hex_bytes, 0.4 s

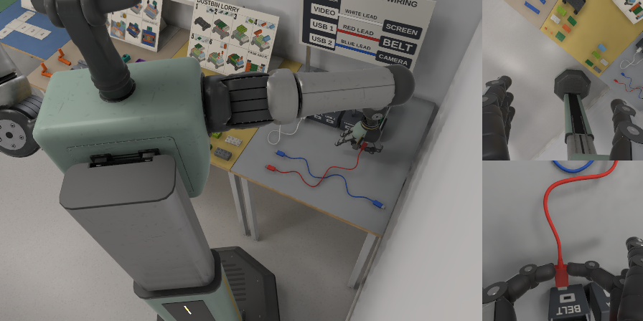R 329 1179 859, -1 100 6, -84 -4 54, 11, tips 0 -17 128, 23 87 141, 0 12 130, -23 87 141. L -492 551 993, 0 100 0, 100 0 6, 126, tips 0 76 145, 23 -74 147, 0 -74 147, -23 -74 147. Base. Camera 1938, -8 81 58, 100 10 0

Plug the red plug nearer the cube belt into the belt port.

65C7F59367F381571CFFF8008008008007C581E8008008008007FC80C809804803800800800000800800800800800800800800800800800800800800800
